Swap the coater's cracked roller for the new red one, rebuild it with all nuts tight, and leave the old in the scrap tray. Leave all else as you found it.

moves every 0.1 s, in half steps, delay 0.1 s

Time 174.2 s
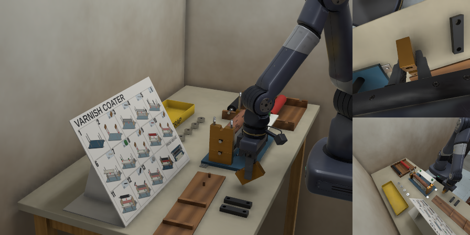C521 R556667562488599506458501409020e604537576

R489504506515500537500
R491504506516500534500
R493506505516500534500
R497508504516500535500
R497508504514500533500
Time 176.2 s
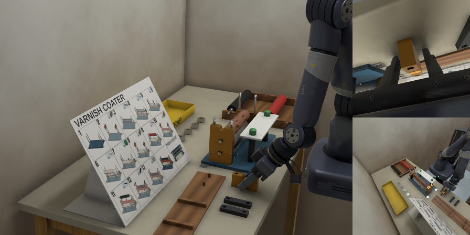C521 R554674563446580524459500409044e599545559

R507486497485500469500
R507482497485500469500
R509480498485500469500
R509476498486498467500
R511474498484498465500
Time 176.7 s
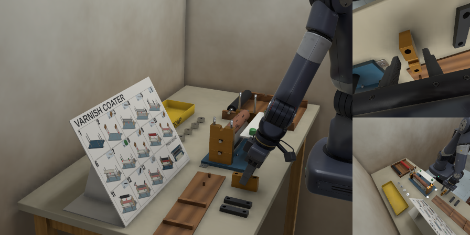C521 R555669562471595513458500409044e604538572

R513472496484498465500
R511470494484500466500
R509456498487508473540
R503420505490534486540
R497386514497560495540
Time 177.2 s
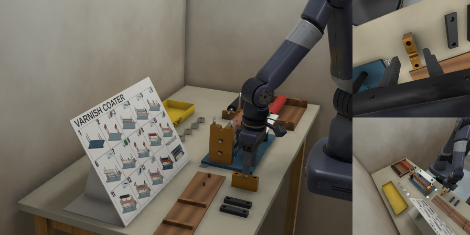C521 R557656561499600500449499414055e610533582

R490376533500578498537
R478382555500590500500
R464408585500594500500
R452440605500594498500
R446474616500594498500
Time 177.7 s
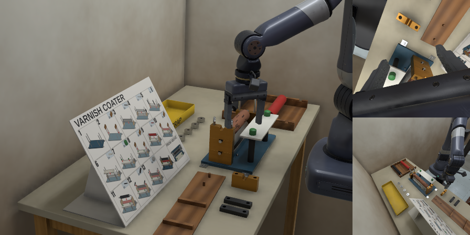C521 R551631575500600499405500469092e623529590

R446502614500592500500
R459530588502582500500
R475544556502564500500
R489550526502534500500
R499550508502510500500
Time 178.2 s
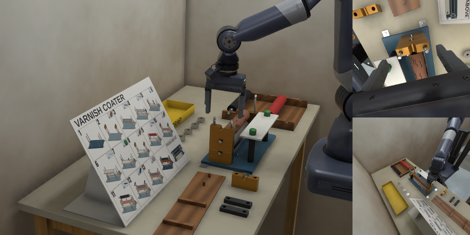C521 R540635597500600499408501539092e614531595

R502550500
R502546500
R502540502
R500532502
R502516500
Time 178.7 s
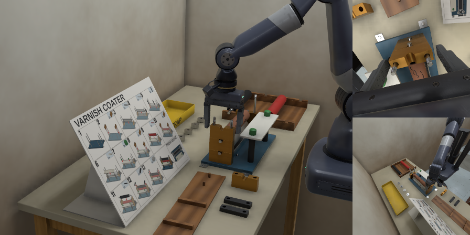C521 R540647598500600500409500541092e606534595

R502504500500500500460
R502498500500500500460
R502498500500500500460
R502498500500500500460
R502498500500500500490
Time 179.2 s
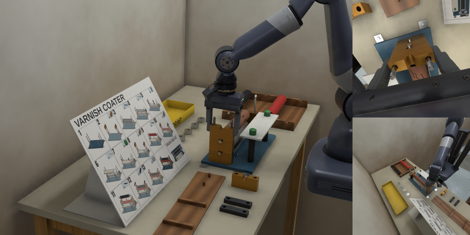C521 R540649598500600500409500541076e605534595

R502498500500500502490
R502498500500500500490
hold
hold
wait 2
R500474502
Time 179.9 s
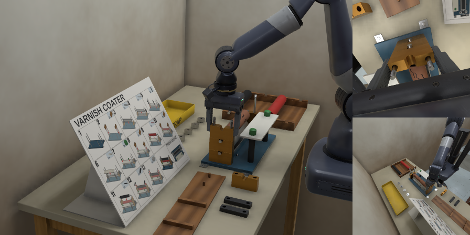C521 R540649598500600500409500541076e605534595

R502450502
R502434500
R502428500
R502428500
R502432498
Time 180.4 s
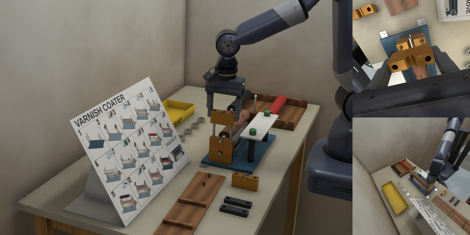C521 R540635598500600500409500541076e612532595

R505440485
R511452465
R517472432
R524490403
R527510387
